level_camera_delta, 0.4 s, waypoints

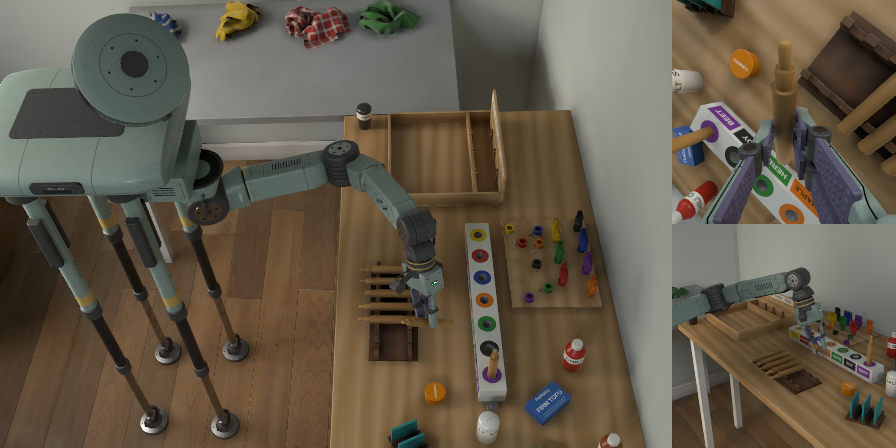R 106 1556 988, 11 93 -35, -55 35 76, 19. Base. Camera 1680, -5 77 63, 100 7 0

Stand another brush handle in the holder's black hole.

R553486485467465531492 B500500500
